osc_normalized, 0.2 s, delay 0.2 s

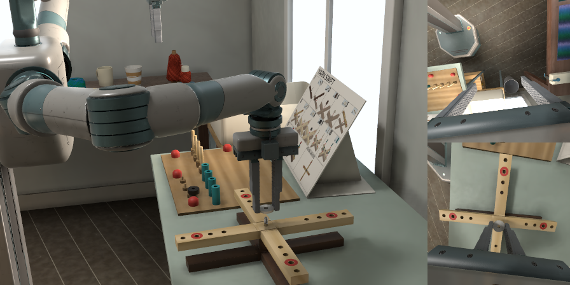R 556 -442 125, 0 0 -100, 100 1 0, 32. L 424 541 345, 0 0 -100, 0 100 0, 128. Base. Camera 267 -1494 673, 16 93 -34, 98 -18 -4

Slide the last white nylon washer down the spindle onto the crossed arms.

[-0.001, 0.000, -0.030, 0.000, 0.000, 0.000, 0.66, 0.000, 0.000, 0.000, 0.000, 0.000, 0.000, -1.00, 0.000, 0.000, 0.000]
